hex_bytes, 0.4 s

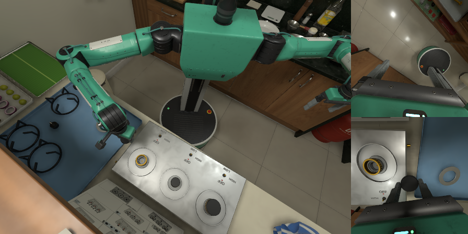R -179 694 246, 0 100 1, -94 -1 34, 49. L 712 588 375, 0 100 0, -100 0 6, 110. Base. Camera 833, 6 89 46, 100 -7 0

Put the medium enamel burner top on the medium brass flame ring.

A1B4577767F68097F2A548027F7805800800800000800800800
